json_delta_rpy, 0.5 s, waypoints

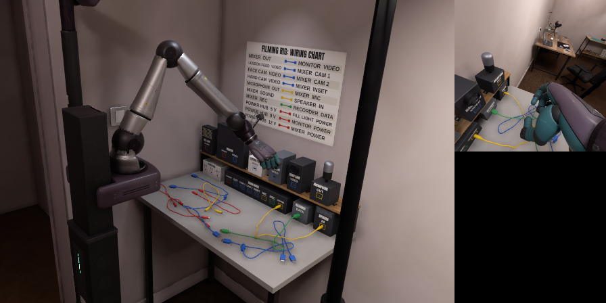R 517 -308 289, 41 -1 -91, -2 -100 0, 16, tips 17 25 106, 17 69 108, 6 43 74, -10 40 66, -21 39 59. Base. Camera -594 -1186 858, 66 67 -34, 72 -69 5

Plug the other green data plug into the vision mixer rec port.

{"arm": {"position": {"x": -60.2, "y": -13.1, "z": -90.2}, "rotation": {"roll": 7.0, "pitch": 25.3, "yaw": 19.3}, "thumb": {"thumb_x": -0.1, "thumb_y": 0.5, "thumb_z": 0.0}, "index": {"index_x": -0.1, "index_y": 0.1, "index_z": -0.8}, "middle": {"middle_x": 0.4, "middle_y": 0.1, "middle_z": -0.3}, "ring": {"ring_x": 0.0, "ring_y": -0.1, "ring_z": 0.0}, "little": {"little_x": 0.2, "little_y": 0.0, "little_z": 0.0}}, "base": {"forward": -0.1, "left": 0.0, "turn_left": 0.0}}
